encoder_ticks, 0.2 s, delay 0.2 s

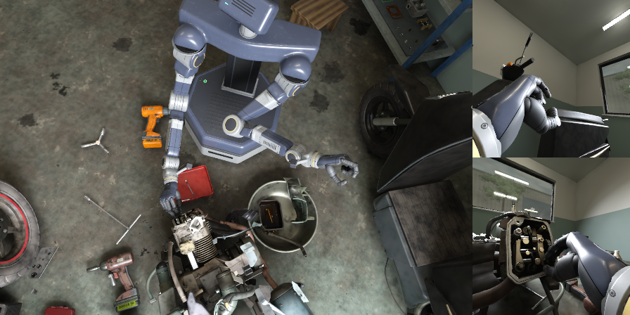R joints 26 17 -40 60 -16 25 57, 641 -97 288, 69 58 -43, 64 -21 74, 15, tips 15 31 125, 23 61 125, 6 62 126, -10 40 66, -21 39 59. L joints -40 52 83 113 -35 15 14, 453 484 677, 66 75 4, 41 -31 -86, 12, tips 18 -28 106, 17 -66 108, 6 -43 74, -10 -40 66, -22 -39 60. Torso joints 22. Base. Camera 881 62 1641, -38 1 -92, -24 97 11
2348,2243,1597,2733,1870,2329,2696,15,15,31,125,23,61,125,6,62,126,-10,40,66,-21,39,59,1588,2638,2990,3336,1649,2215,2210,12,18,-28,106,17,-66,108,6,-43,74,-10,-40,66,-22,-39,60,22,0,0,2048

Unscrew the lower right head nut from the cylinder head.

2338,2244,1604,2732,1879,2324,2685,0,15,40,123,23,56,124,6,54,124,-10,40,66,-21,39,59,1588,2638,2990,3336,1649,2214,2210,13,18,-27,106,17,-67,108,6,-44,73,-10,-40,66,-22,-39,60,22,0,0,2048
